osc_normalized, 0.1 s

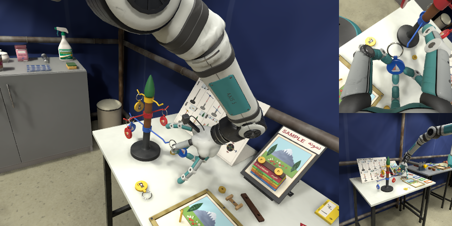R 675 49 880, -21 65 -73, 93 -9 -34, 37, tips 0 -26 132, 89 -29 145, 16 22 132, -15 22 131, -89 -29 145. Base. Camera 268 -303 1291, 61 65 -45, 76 -64 11

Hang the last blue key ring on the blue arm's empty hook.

[-0.006, 0.022, -0.016, 0.047, 0.102, -0.153, 0.72, 0.000, 0.000, 0.000, 0.000, 0.000, 0.000, 0.000, 0.000, 0.000, 0.009, 0.005, 0.002, 0.000, 0.000, 0.000, 0.000, 0.000, 0.000]
